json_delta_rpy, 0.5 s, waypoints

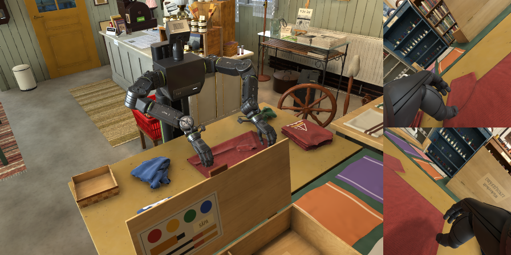R 688 -227 62, 25 1 -97, 97 3 25, 31, tips 13 18 104, 18 61 106, 3 61 106, -11 62 102, -23 63 92. L 738 82 64, 25 1 -97, -97 -4 -25, 31, tips 13 -17 104, 17 -61 106, 3 -62 105, -11 -61 102, -23 -63 91. Base. Camera 1585 -775 888, -76 40 -52, 51 86 -8

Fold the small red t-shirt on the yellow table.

{"right": {"position": {"x": 2.7, "y": 0.7, "z": 6.0}, "rotation": {"roll": 0.0, "pitch": -0.1, "yaw": 0.0}, "thumb": {"thumb_x": 0.1, "thumb_y": -0.7, "thumb_z": -0.2}, "index": {"index_x": -0.3, "index_y": 0.2, "index_z": -0.2}, "middle": {"middle_x": 0.1, "middle_y": -0.1, "middle_z": 0.4}, "ring": {"ring_x": 0.0, "ring_y": -0.8, "ring_z": 0.1}, "little": {"little_x": 0.1, "little_y": 0.0, "little_z": 0.0}}, "left": {"position": {"x": 1.7, "y": -1.0, "z": 8.0}, "grip": 0.40, "thumb": {"thumb_x": 0.0, "thumb_y": 0.7, "thumb_z": -0.1}, "index": {"index_x": 0.3, "index_y": 0.1, "index_z": -0.2}, "middle": {"middle_x": -0.1, "middle_y": -0.4, "middle_z": 0.0}, "ring": {"ring_x": 0.0, "ring_y": 0.7, "ring_z": 0.0}, "little": {"little_x": 0.1, "little_y": -0.1, "little_z": 0.0}}, "base": {"forward": 0.0, "left": -0.1, "turn_left": 0.0}}
